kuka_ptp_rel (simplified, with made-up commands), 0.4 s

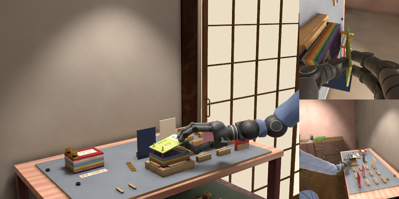R joints 75 119 -122 123 32 15 65, 485 -663 121, 97 24 -11, 9 12 99, 0, tips 0 -11 176, 15 9 178, -15 10 178. Torso joints 614. Base. Camera 377 673 552, 17 -97 -20, -99 -17 -2

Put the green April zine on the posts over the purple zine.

PTP_REL {A1 -1.35, A2 0.51, A3 2.46, A4 0.78, A5 -2.72, A6 -1.35, A7 -0.67}
